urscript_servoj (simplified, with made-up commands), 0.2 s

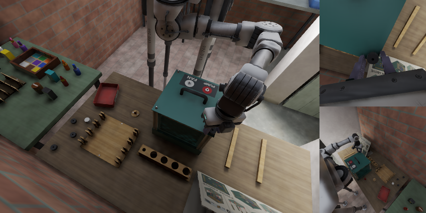R joints -103 93 79 114 83 98 134, 549 316 251, 0 0 -100, -56 83 0, 38. Torso joints 670. Base. Camera 842 236 748, -50 -22 -84, -44 90 3
servoj([-1.7956, 1.6267, 1.3847, 1.9976, 1.4440, 1.7139, 2.3339])
rq_move(168)
set_torso([0.670])
set_base([0.000, 0.000, 0.0000])

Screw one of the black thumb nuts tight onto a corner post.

servoj([-1.7992, 1.6544, 1.4010, 1.9913, 1.4188, 1.6884, 1.8008])
